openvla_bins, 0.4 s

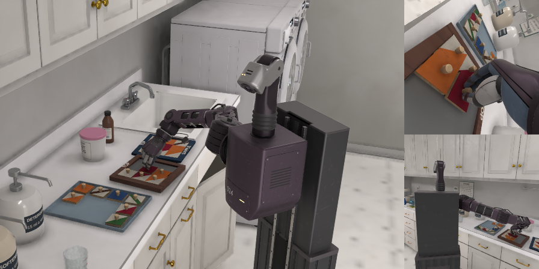R -204 118 2135, -35 78 52, -49 32 -81, 8, tips 13 29 105, 20 49 106, 6 50 105, -8 35 50, -18 34 45. Base. Camera 1865, 4 -92 -40

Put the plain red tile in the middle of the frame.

129 131 127 128 128 128 0 128 128 128 128 128 128 128 128 128 128 128 128 128 128 128 128 128 128
